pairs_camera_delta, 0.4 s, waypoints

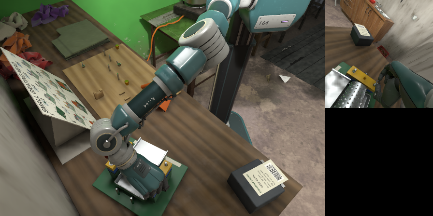R -29 220 646, 3 64 76, 86 38 -35, 3, tips 18 33 106, 18 58 108, 6 44 68, -10 41 60, -21 41 54. Base. Camera 1556, -2 -64 -77

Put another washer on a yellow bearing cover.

position x=-1 y=+5 z=+6 grip=-3 thumb thumb_x=+0 thumb_y=+2 thumb_z=-2 index index_x=+0 index_y=-3 index_z=-2 middle middle_x=+0 middle_y=+0 middle_z=+0 ring ring_x=+0 ring_y=+0 ring_z=+0 little little_x=+0 little_y=+0 little_z=+0 | base forward=+0 left=+0 turn_left=+0.0
